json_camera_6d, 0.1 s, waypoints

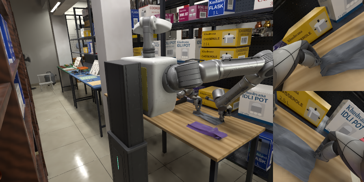R 614 199 1233, 3 95 32, 84 -20 50, 0, tips 17 41 135, 18 56 136, 7 47 74, -11 43 66. L 497 152 1411, 9 97 24, -84 20 -50, 0, tips 19 -51 133, 17 -67 135, 7 -47 79, -11 -43 70. Base. Camera 597, -6 -96 -28
{"right": {"position": [0.614, 0.199, 1.233], "rotation": [-0.541, -0.256, 0.801, 0.841, -0.198, 0.504], "gripper": 0.000, "thumb": [0.017, 0.041, 0.135], "index": [0.018, 0.056, 0.136], "middle": [0.007, 0.047, 0.074], "ring": [-0.011, 0.043, 0.066]}, "left": {"position": [0.497, 0.152, 1.411], "rotation": [0.533, 0.158, -0.831, -0.841, 0.202, -0.501], "gripper": 0.000, "thumb": [0.019, -0.051, 0.133], "index": [0.017, -0.067, 0.135], "middle": [0.007, -0.047, 0.079], "ring": [-0.011, -0.043, 0.070]}, "base": [0.000, 0.000, 0.000]}

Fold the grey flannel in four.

{"right": {"position": [0.608, 0.182, 1.225], "rotation": [-0.540, -0.256, 0.802, 0.841, -0.199, 0.503], "gripper": 0.000, "thumb": [0.019, 0.061, 0.127], "index": [0.022, 0.035, 0.127], "middle": [0.007, 0.047, 0.071], "ring": [-0.011, 0.044, 0.062]}, "left": {"position": [0.492, 0.136, 1.402], "rotation": [0.529, 0.157, -0.834, -0.842, 0.217, -0.493], "gripper": 0.000, "thumb": [0.019, -0.065, 0.127], "index": [0.019, -0.052, 0.130], "middle": [0.007, -0.047, 0.075], "ring": [-0.011, -0.043, 0.066]}, "base": [0.000, 0.000, 0.000]}
